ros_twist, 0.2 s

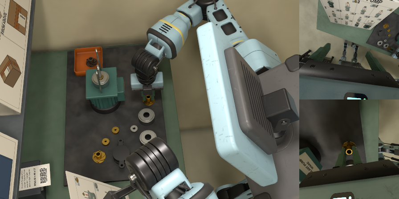R 353 -425 37, -1 0 -100, -99 17 1, 19. L 442 121 460, 0 0 -100, 0 -100 0, 110. Base. Camera 488 421 1337, -9 -54 -84, -98 22 -4

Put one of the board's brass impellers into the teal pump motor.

right_twist: {linear: {x: -0.001, y: 0.000, z: 0.079}, angular: {x: 0.00, y: 0.00, z: 0.00}}
right_gripper: {position: 0.010}
left_twist: {linear: {x: 0.000, y: 0.000, z: 0.000}, angular: {x: 0.00, y: 0.00, z: 0.00}}
left_gripper: {position: 0.110}
cmd_vel: {linear: {x: 0.000, y: 0.000}, angular: {z: 0.00}}
